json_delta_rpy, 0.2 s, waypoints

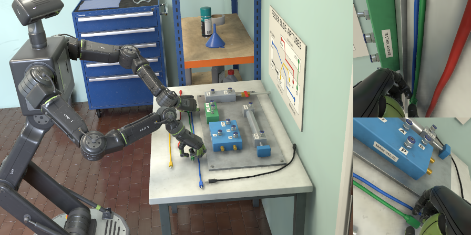R 594 -240 823, -10 1 -100, 99 -7 -10, 11, tips 17 28 106, 18 65 108, 7 44 74, -10 40 66, -21 40 59. L 600 181 827, -3 79 -61, -100 2 7, 1, tips 18 -37 105, 19 -61 105, 6 -45 63, -10 -43 56, -22 -42 51. Base. Camera 563 -1787 1802, -1 89 -46, 100 -3 -8

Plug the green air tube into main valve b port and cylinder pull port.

{"right": {"position": {"x": -0.6, "y": 0.9, "z": -6.3}, "thumb": {"thumb_x": 0.0, "thumb_y": 0.1, "thumb_z": 0.8}, "index": {"index_x": 0.0, "index_y": 0.4, "index_z": 0.2}, "middle": {"middle_x": 0.0, "middle_y": -0.6, "middle_z": -0.2}, "ring": {"ring_x": 0.0, "ring_y": -0.1, "ring_z": 0.0}, "little": {"little_x": 0.6, "little_y": 0.0, "little_z": -0.9}}, "left": {"position": {"x": -1.4, "y": 2.7, "z": -3.9}, "rotation": {"roll": 0.1, "pitch": 0.4, "yaw": 0.2}, "grip": 0.00, "thumb": {"thumb_x": 0.8, "thumb_y": -4.3, "thumb_z": -1.9}, "index": {"index_x": 0.5, "index_y": 3.3, "index_z": -0.3}, "middle": {"middle_x": 0.0, "middle_y": 0.0, "middle_z": 0.5}, "ring": {"ring_x": -0.3, "ring_y": -0.3, "ring_z": 0.5}, "little": {"little_x": 0.4, "little_y": -0.1, "little_z": 0.4}}, "base": {"forward": -0.1, "left": 0.0, "turn_left": 0.0}}
